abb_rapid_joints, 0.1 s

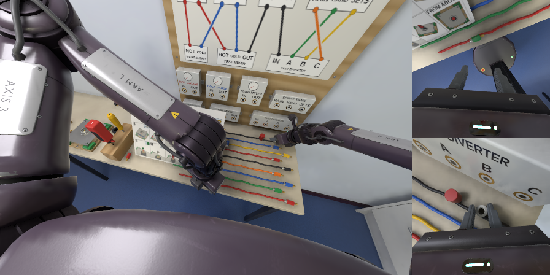R joints 90 54 -124 85 -24 0 -85, 614 -289 25, 47 25 -85, 46 -89 0, 25. L joints 117 16 -111 135 -63 9 -5, 274 38 152, 0 0 -100, -52 -86 0, 54. Torso joints 785. Base. Camera 128 10 636, 58 9 -81, 16 -99 0
T_ROB_R: MoveAbsJ [90.0,54.1,-123.7,85.0,-24.0,-0.1,-84.7], vmax, fine, tool0;
T_ROB_R: g_MoveTo 24.9;
T_ROB_L: MoveAbsJ [117.0,15.9,-111.2,135.2,-62.6,9.1,-4.6], vmax, fine, tool0;
T_ROB_L: g_MoveTo 53.9;
Set_torso [784.9];
Set_base [0.0,0.0,0.0];

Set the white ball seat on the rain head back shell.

T_ROB_R: MoveAbsJ [93.6,56.2,-123.7,88.5,-27.2,1.0,-87.2], vmax, fine, tool0;
T_ROB_R: g_MoveTo 19.6;
T_ROB_L: MoveAbsJ [118.7,17.0,-109.1,135.9,-63.5,11.8,-4.1], vmax, fine, tool0;
Set_base [0.0,0.2,0.0];
